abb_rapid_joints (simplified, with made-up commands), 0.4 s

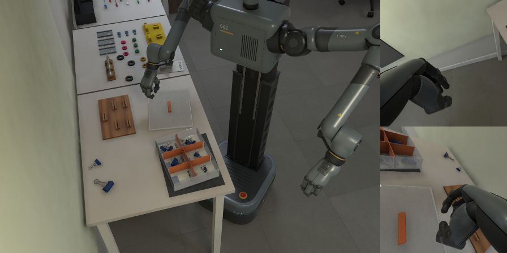R joints -67 45 8 132 41 -28 7, 221 -402 97, -5 11 -99, 100 -2 -5, 7, tips 17 30 107, 25 63 109, 6 44 75, -13 40 67. L joints 29 117 -60 119 111 -18 -11, 462 471 261, -1 -1 -100, -96 28 1, 15, tips 17 -31 123, 25 -63 125, 6 -63 125, -13 -41 67. Torso joints 781. Base. Camera 1275 521 1383, -56 -37 -74, -53 85 -3
T_ROB_R: MoveAbsJ [-66.6,44.5,7.8,132.3,41.2,-27.9,7.4], v10, fine, tool0;
T_ROB_R: g_MoveTo 7.3;
T_ROB_R: Set_thumb [16.9,29.5,107.5];
T_ROB_R: Set_index [25.4,62.8,108.6];
T_ROB_R: Set_middle [5.6,43.8,74.6];
T_ROB_R: Set_ring [-13.1,40.1,66.6];
T_ROB_L: MoveAbsJ [29.5,116.8,-60.2,118.7,110.8,-17.5,-10.7], v10, fine, tool0;
T_ROB_L: g_MoveTo 15.2;
T_ROB_L: Set_thumb [17.0,-31.1,123.3];
T_ROB_L: Set_index [24.9,-62.8,124.9];
T_ROB_L: Set_middle [5.6,-62.7,124.9];
T_ROB_L: Set_ring [-13.1,-40.6,66.5];
Set_torso [781.3];
Set_base [0.0,0.0,0.0];

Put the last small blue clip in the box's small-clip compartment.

T_ROB_R: MoveAbsJ [-67.0,34.1,18.4,130.0,63.1,-37.1,-18.2], v150, fine, tool0;
T_ROB_R: g_MoveTo 7.5;
T_ROB_R: Set_thumb [16.7,28.9,107.1];
T_ROB_R: Set_index [24.9,62.0,108.5];
T_ROB_R: Set_middle [5.6,43.8,74.7];
T_ROB_R: Set_ring [-13.1,40.1,66.7];
T_ROB_L: MoveAbsJ [29.5,117.0,-60.2,118.9,110.8,-17.5,-10.6], v10, fine, tool0;
T_ROB_L: g_MoveTo 15.3;
T_ROB_L: Set_thumb [17.2,-31.1,123.3];
T_ROB_L: Set_index [25.3,-63.2,124.7];
T_ROB_L: Set_middle [5.6,-62.6,124.9];
T_ROB_L: Set_ring [-13.3,-40.6,66.6];
